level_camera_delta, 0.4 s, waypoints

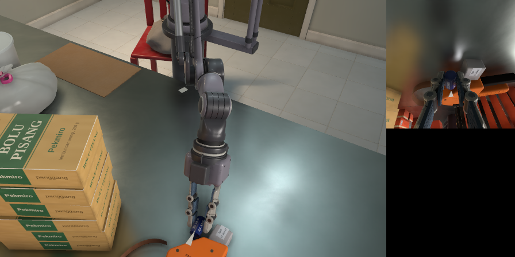R 16 558 302, -10 88 -46, 90 -11 -42, 21. Camera 600, 0 70 71, 100 0 0

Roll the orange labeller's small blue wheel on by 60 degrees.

R503500499514499532490
